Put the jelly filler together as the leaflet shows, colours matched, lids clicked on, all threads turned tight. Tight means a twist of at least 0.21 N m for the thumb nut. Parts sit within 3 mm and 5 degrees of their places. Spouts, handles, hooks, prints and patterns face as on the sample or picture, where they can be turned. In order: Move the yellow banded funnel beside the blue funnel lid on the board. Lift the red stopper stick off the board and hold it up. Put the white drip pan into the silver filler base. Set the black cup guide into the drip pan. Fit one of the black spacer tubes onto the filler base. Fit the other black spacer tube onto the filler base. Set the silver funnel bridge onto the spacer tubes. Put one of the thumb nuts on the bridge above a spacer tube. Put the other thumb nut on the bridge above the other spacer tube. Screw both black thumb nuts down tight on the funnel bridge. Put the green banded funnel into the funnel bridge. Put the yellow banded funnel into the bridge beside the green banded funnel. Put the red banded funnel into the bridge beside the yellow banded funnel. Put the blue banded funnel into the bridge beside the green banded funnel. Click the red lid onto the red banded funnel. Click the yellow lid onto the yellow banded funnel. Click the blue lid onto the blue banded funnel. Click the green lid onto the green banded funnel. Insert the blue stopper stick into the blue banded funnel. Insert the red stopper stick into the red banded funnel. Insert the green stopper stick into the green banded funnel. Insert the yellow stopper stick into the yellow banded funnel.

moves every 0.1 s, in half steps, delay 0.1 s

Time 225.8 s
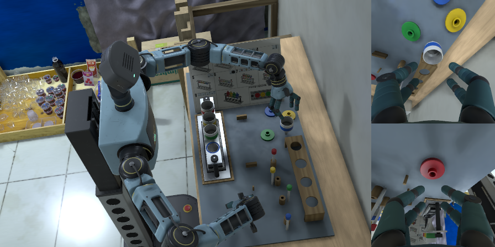C553 R499886438482585550406499467030t518477631i519523631m481524631r481476631e454804370 L555868531520593469585499553058t518537631i519463631m481463631r481536631e471815574

L500540498
L498534500498496500500
L498522500500498500500
hold
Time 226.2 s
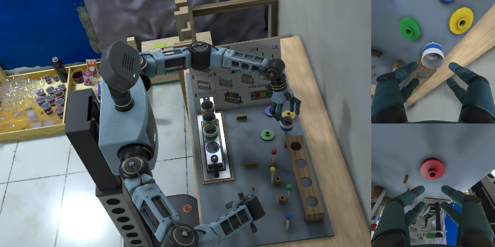C553 R499886438482585550406499467030t518477631i519523631m481524631r481476631e454804370 L555874531521593469583500556058t518537631i519463631m481463631r481536631e471817573

hold
L496500502
hold
hold
hold
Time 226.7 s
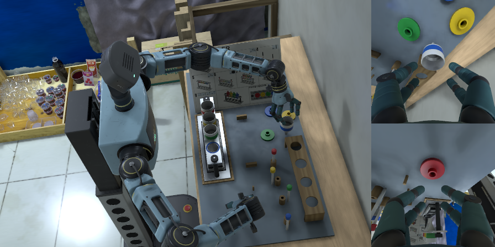C553 R499886438482585550406499467030t518477631i519523631m481524631r481476631e454804370 L555874531521593469583500556058t518537631i519463631m481463631r481536631e471817572

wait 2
R498498504 L496498504
hold
L496500504
hold
R498500502
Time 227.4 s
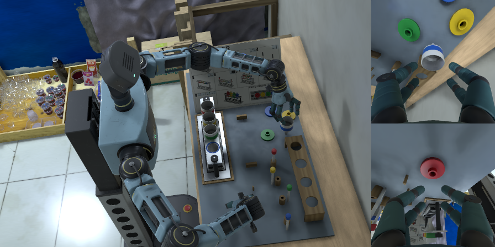C553 R499886439482585550406499467030t518477631i519523631m481524631r481476631e454804370 L555874531521593469583500556058t518537631i519463631m481463631r481536631e470817573

hold
hold
L496508502
L496520502
L496538502
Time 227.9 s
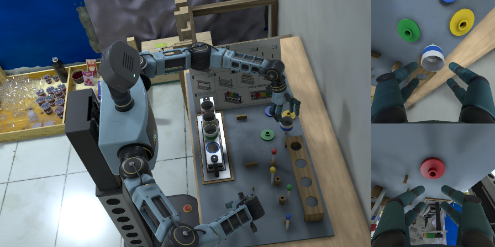C553 R499886439482585550406499467030t518477631i519523631m481524631r481476631e454804370 L555876531521593469583500556058t518537631i519463631m481463631r481536631e470818573

L496548502
L496548502
L496540502
L496528500
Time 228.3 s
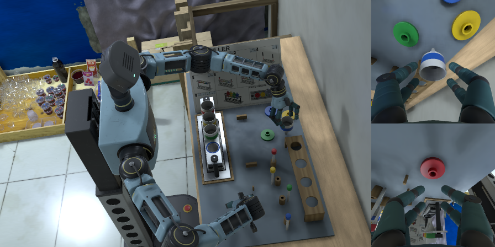C553 R499886439482585550406499467030t518477631i519523631m481524631r481476631e454804371 L555884531521593469583500556058t518537631i519463631m481463631r481536631e470821571

L498518500
hold
L498504502
hold
